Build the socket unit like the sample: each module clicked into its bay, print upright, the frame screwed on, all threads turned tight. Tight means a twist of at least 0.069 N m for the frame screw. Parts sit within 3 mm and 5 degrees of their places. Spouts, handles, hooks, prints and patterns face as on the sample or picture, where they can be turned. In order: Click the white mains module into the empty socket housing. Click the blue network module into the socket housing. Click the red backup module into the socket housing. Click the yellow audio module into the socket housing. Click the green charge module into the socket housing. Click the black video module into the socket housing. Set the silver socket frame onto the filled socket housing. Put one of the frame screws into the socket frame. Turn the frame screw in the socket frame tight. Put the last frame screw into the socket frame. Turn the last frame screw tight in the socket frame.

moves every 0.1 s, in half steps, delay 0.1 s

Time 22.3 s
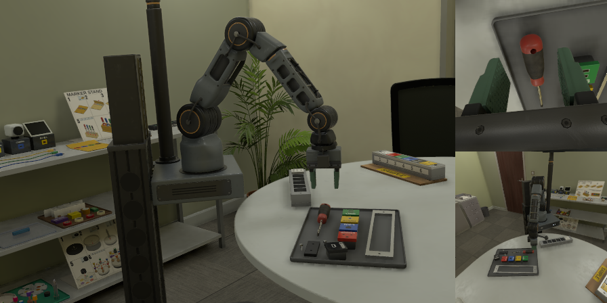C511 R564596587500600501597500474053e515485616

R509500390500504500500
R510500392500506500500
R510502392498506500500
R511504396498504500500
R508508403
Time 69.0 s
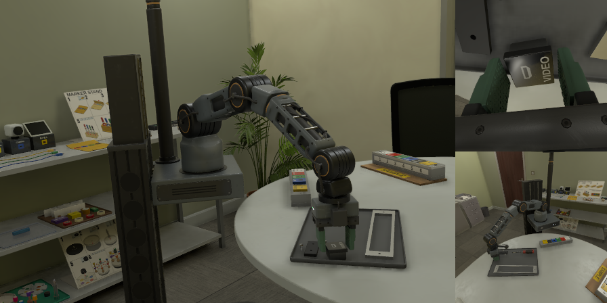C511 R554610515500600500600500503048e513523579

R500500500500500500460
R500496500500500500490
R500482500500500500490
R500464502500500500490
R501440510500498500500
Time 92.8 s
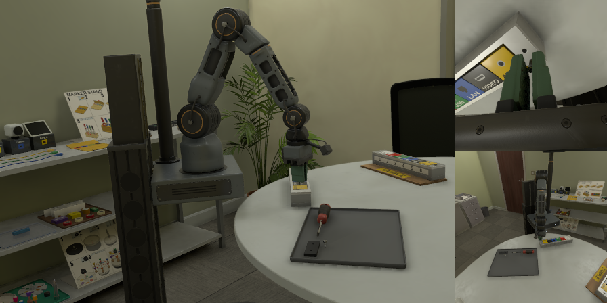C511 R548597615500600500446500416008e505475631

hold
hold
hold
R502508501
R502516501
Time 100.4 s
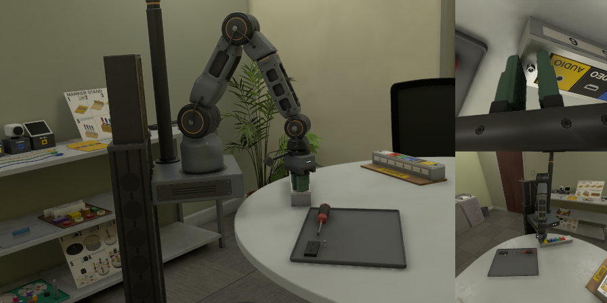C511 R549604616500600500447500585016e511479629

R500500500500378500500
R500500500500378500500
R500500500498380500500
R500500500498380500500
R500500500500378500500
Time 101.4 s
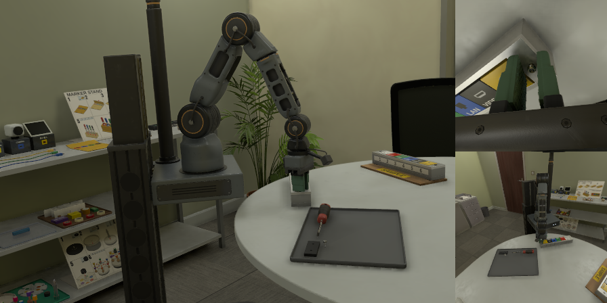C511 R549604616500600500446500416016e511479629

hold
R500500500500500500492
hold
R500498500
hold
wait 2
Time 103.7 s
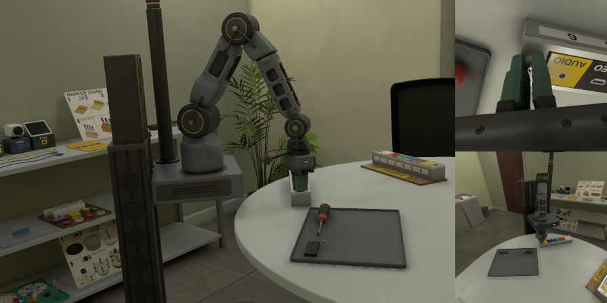C511 R548604616499600500481500598007e511479629

R502500500502622500500
R502500500502622500500
R502500500500622500500
R502500500500622500500
R502500500501622498500
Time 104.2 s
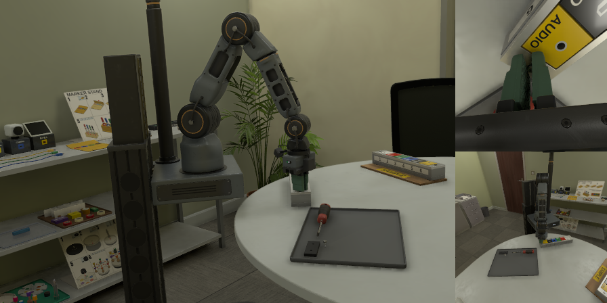C511 R548604616499600500586501551007e511479629

R502500500501622498500
R502500500500620500500
R502500500500620500500
R500500500500622498500
R500500500501622498500
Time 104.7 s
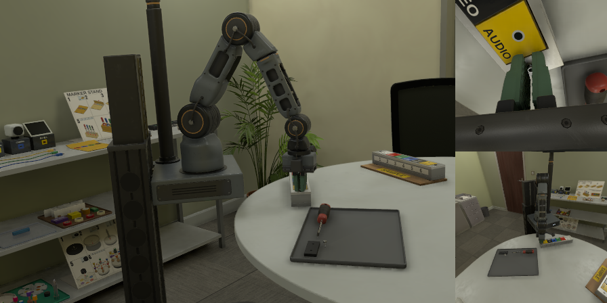C511 R549604616499600500583500445007e511479629

R500500500502622500500
R500500500502622500500
R500500500500614500500
R500500500500572500500
R500500500500526500500
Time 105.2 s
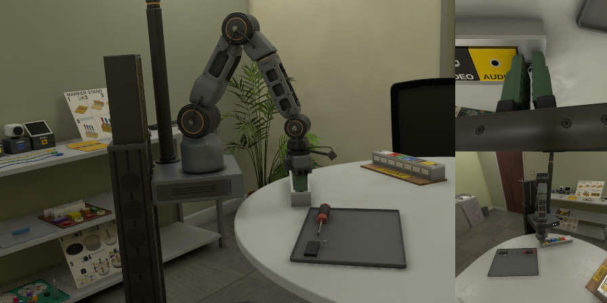C511 R549604616500600500492500400007e511479629

hold
hold
R500500500500500500509
hold
hold
hold
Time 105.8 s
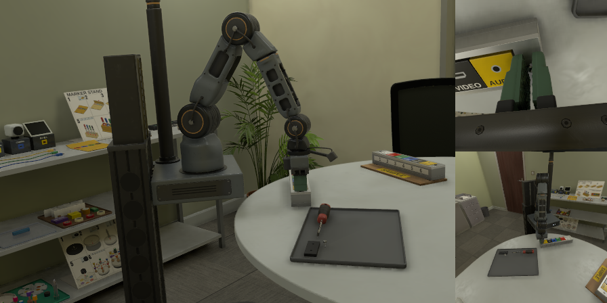C511 R549604616500600500487500401012e511478629

R500500500500490500500
R500500500500450500500
R500500500500406500500
R500500500500384500500
R500500500498378500500
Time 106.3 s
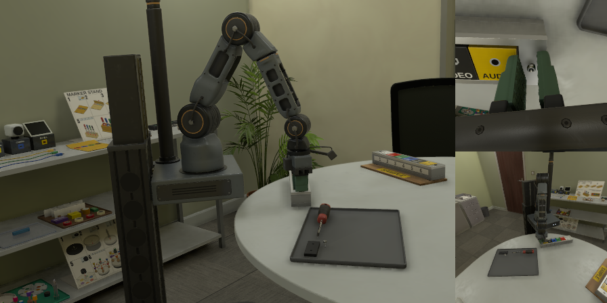C511 R549604616500600500533500406016e511479629

R500500500498378500500
R500500500500378500500
R500500500500378500500
R500500500498378500500
R500500500498378500500
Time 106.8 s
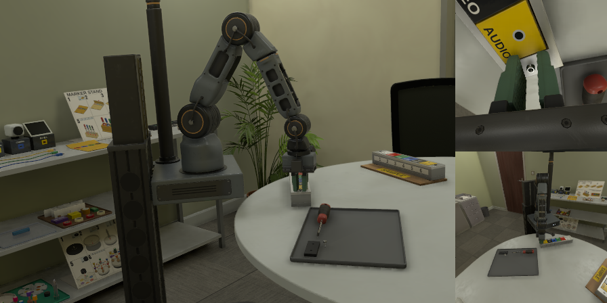C511 R549604616500600500598500478016e511479629

R500500500500380500500
R500500500500380500500
R500500500498378500500
R500500500498378500500
R500500500498378500500
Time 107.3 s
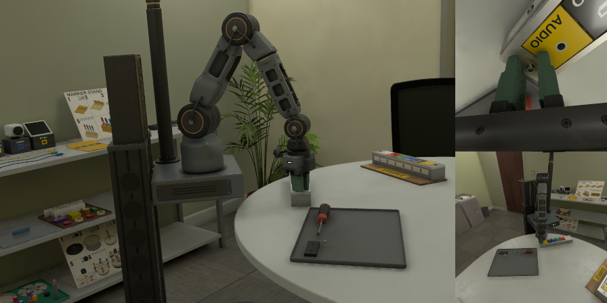C511 R549604616500600500553500585016e511479629

R500500500498378500500
R500500500498378500500
R500500500500380502500
R500500500500380502500
R500500500498378500500
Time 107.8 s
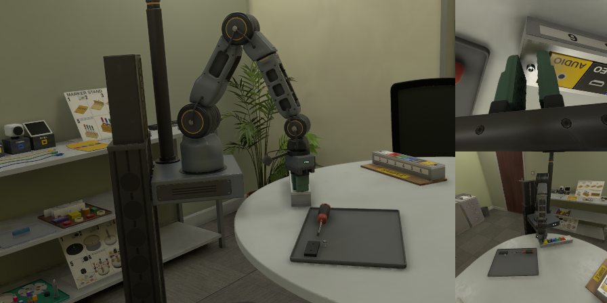C511 R549604616500600500457500590016e511479629

R500500500498378499500
R500500500500378500500
R500500500500378500500
R500500500498378500500
R500500500498378500500
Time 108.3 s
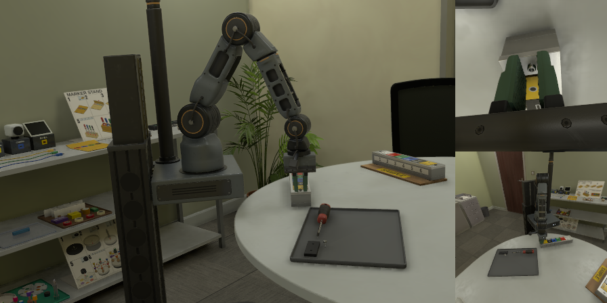C511 R549604616500600500401500489016e511479629

R500500500498378500500
R500500500500388500500
R500502500500428500500
R500504500
R500504500500496500500
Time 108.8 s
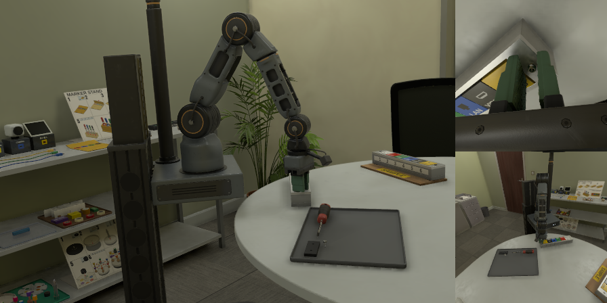C511 R549604616500600500446500416016e511479629

hold
hold
R500500500500502500491
R500496500
hold
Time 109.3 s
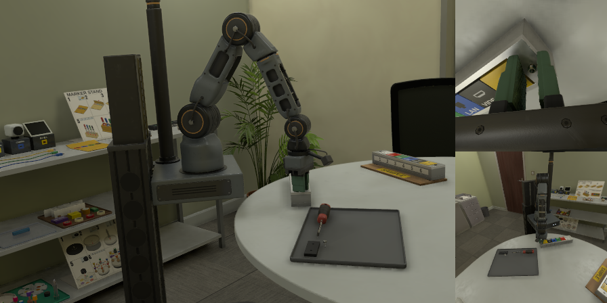C511 R549604616500600500445500416015e511479629

R498498500500508500500
R500500500500550500500
R500500500500594500500
R500500500500616500500
R500498500502622500500
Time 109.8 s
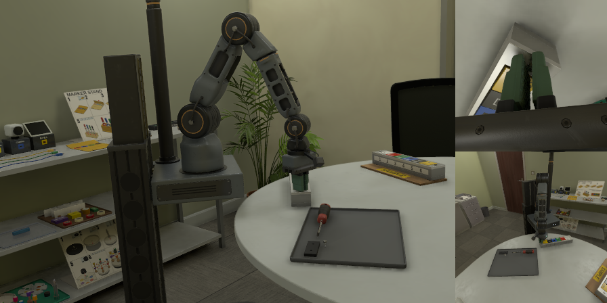C511 R549604616500600500409500459007e511478629

R500498500502622500500
R500498500502622500500
R500498500500622500500
R500498500500622500500
R500498500502622500500
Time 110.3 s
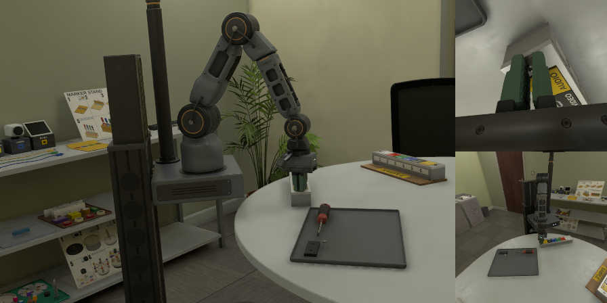C511 R549604616500600500424500565007e511478629

R500498500502622500500
R502498500502622500500
R502498500500620500500
R502498500500620500500
R502498500502622500500
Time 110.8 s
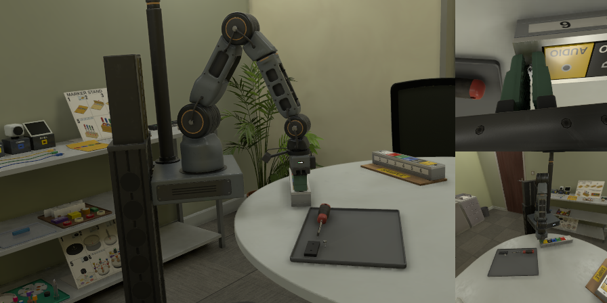C511 R548604616500600500514500599007e511479629

R502498500501622498500
R502498500500622498500
R502498500500622500500
R502498500502622500500
R500498500502622500500
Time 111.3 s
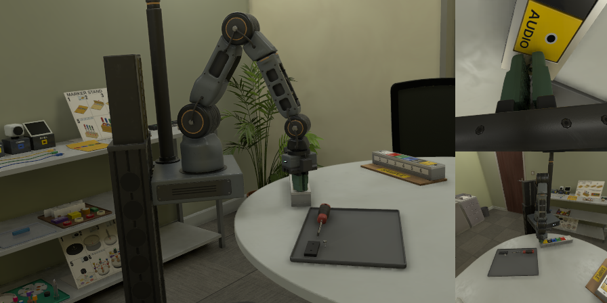C511 R549604616499600500595501530007e511479629

R500498500500622498500
R500498500500622500500
R500498500502620500500
R500498500502620500500
R500498500500622500500
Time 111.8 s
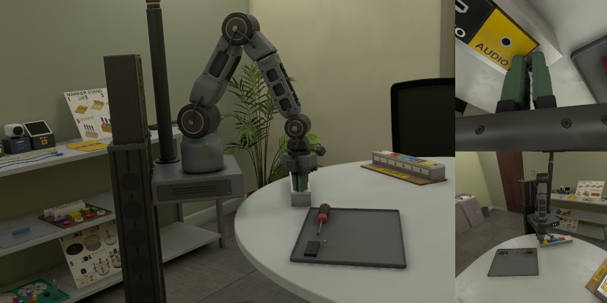C511 R549604616500600500561500420007e511479629

R500498500500622500500
R500498500500614500500
R500498500500572500500
R500498500500526500500
hold
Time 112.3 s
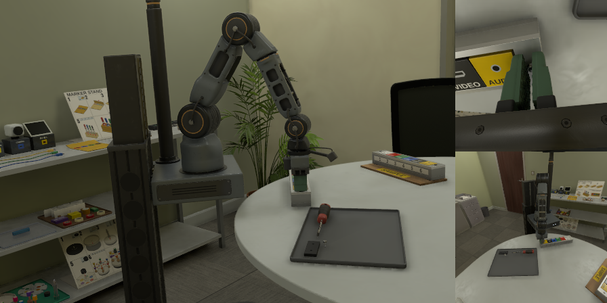C511 R549604616499600500488500401007e511479629

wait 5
R500498498500500500509
hold
hold
hold
hold
